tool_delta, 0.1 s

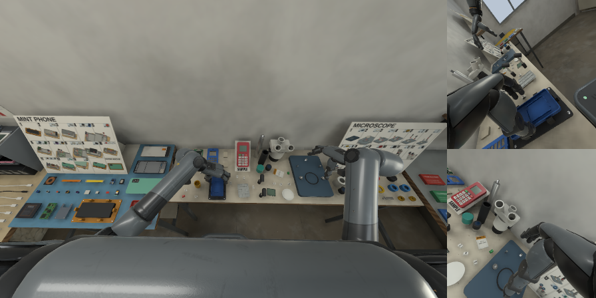R 418 575 311, -1 100 0, -18 0 98, 96, tips 17 -13 122, 29 106 123, 6 107 125, -18 107 121. L -31 697 287, 6 100 -1, -100 6 2, 66, tips 17 -5 124, 27 -87 125, 6 -88 125, -13 -41 67. Base. Camera 757, 0 83 56, 100 0 0

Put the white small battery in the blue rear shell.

R500500500 L500500498500500500501t500501500i500500500m500500500r500500500 B500500500
